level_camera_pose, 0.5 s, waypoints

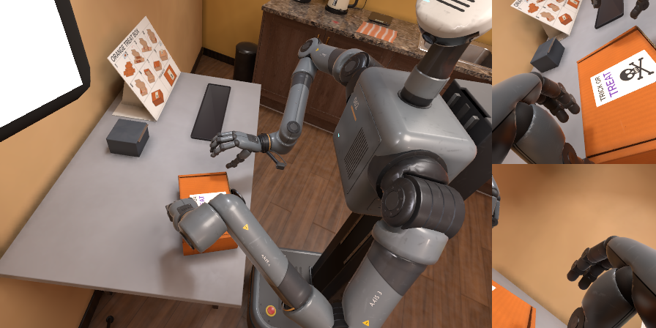R -2 656 637, -78 60 -19, -58 -80 -14, 69, tips 19 -6 121, 27 80 125, 6 80 125, -16 80 121. L -69 672 389, -4 100 6, 46 7 -88, 61, tips 17 -8 124, 27 -85 125, 6 -85 125, -16 -85 121. Base. Camera 804, 9 73 68, 99 -12 0
R500664409422560481442420486069t500500500i500500500m500500500r500500500 L483668347496600506546507412061t500500500i500500500m500500500r500500500 B500500500

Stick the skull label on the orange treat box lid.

R502661434419555481447416487051t498518503 L484667327493599510553512416060
